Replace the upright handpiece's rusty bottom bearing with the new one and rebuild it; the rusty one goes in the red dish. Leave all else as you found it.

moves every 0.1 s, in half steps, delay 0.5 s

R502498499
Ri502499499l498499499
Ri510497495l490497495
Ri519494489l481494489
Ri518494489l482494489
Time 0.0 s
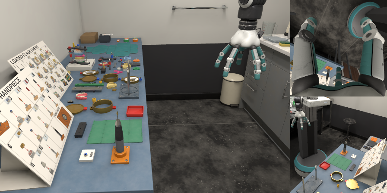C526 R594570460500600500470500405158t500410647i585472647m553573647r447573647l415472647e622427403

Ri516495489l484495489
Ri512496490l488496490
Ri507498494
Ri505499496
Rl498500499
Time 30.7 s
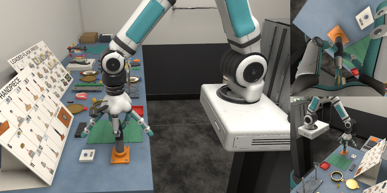C526 R479609413500600500489500599020t500482633i609465632m510514633r489514633l392465633e552476426

R501498502498394501500i493502504l507502504
R502498503500394500500i493502504l507502504
R501498502500394500500i493502503l505502503
R501498502500394500500
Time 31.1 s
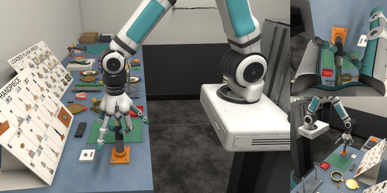C526 R479609413500600500423500563020t500482633i602467638m510514633r489514633l399467638e552476426

R501498502500394500500
R501498502500394500500
R501498502500394500500
R502498503500394500500
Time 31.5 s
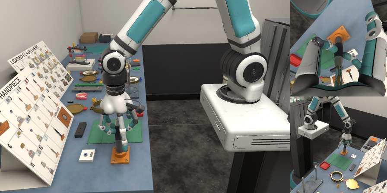C526 R479609414500600500400500491020t500482633i594469642m511514633r489514633l407469643e552476426

R502498503500394500500
R501498502500396500500i500500501m491491491l501500500
R501498502500396500500
R502498503500394500500
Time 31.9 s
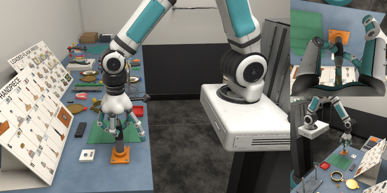C526 R479609413500600500436500423020t500482633i589471644m511514633r489514633l410471645e552476426

R501498502500394500500
R501498502500394500500
R502498503498394501500
R502498503498394501500
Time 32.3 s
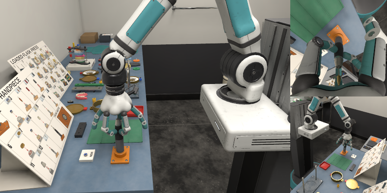C526 R479609413500600500508500400020t500482633i590471644m511514633r489515633l410471645e552476426

R501498502501402502500
R501498502501438502500
R501498502500476500500
Rt500511491i499500500m492492493r508492492
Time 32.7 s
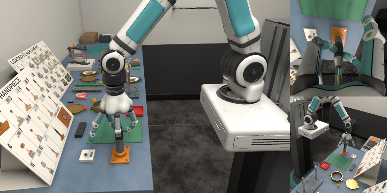C526 R479609413500600500576500435020t500482633i590471645m511514633r489515633l411471645e551476426

Rt500509493m493494494r506494494l501500501
Rt500507495m495495496r505495496
R501498502498502501500t500502499i501500500m498498499r502498499l501500500
R501498502498512501500t500499500m501500500r499500500l500500499
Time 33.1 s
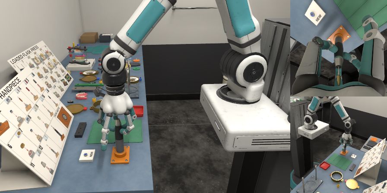C526 R479609413500600500600500494020t500482633i590471645m511514633r489515633l411471645e552476426

R502498503500546500500m500501500l499500499
R502498503500584500500t500499500m500501500r499501500
R501498502500602500500t500499500m500501500
R503498501500606500500t500496499m501503499r498503499
R503500501500606500500t500495499m502504499r497503499
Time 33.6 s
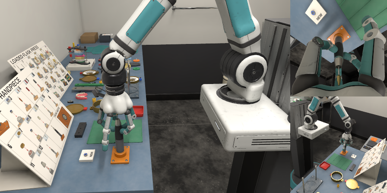C526 R479609413500600500600500495020t500482633i589471645m511514633r489515633l412471645e552476426

R501500502500606500500t500497500i501499499r498503500l499500500
R502498503500606500500i512496493m501502500r499501500l490497495
R502498503500606500500i516495490r501500500l483494490
R504498502500606500500i516495490m500499500
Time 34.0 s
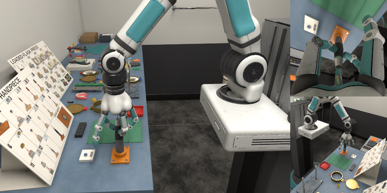C526 R479609414500600500585500447023t500481633i590471645m512516634r488516633l411471645e552476426

R503498501500606500500i512496491l486496490
R503498501500604500500i508497493l491497493
R501498502500604500500i505499495
R501498502500606500500l497499497
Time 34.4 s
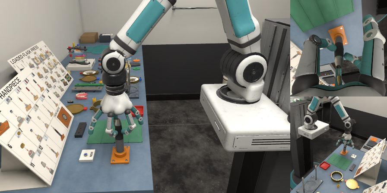C526 R479609414500600500522500403031t500477633i592470644m514519633r486519633l409470644e552476426

R502498503500606500500
R502498503498606501500
R502498503498606501500l497499497
R503498501500606500500i504498496
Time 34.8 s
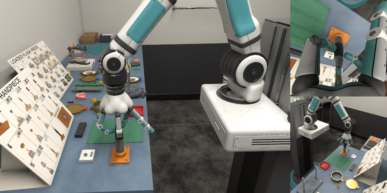C526 R479609413500600500448500415030t500477633i609464633m514518633r487519632l390464632e552476426

R503500501500606500500
R501500502500606500500
R502498503500606500500
R502496503500606500500i504499496
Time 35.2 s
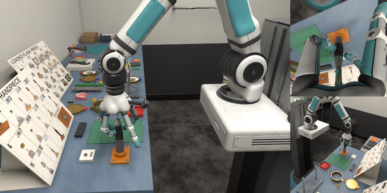C526 R479609414500600500403500476030t500477633i608465633m514518632r487519632l390464632e552476426

R504498502498604501500
R503498501498604501500
R501498502500606500500
R501498502500606500500
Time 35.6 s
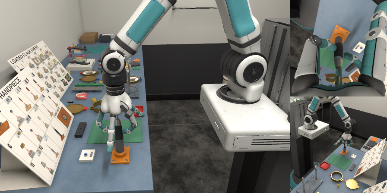C526 R479609413500600500420500560030t500477633i609464632m514518632r487519632l388464630e551476426

R504498502500606500500
R504498502500606500500
R501498502500598500500
R501498502500562500500
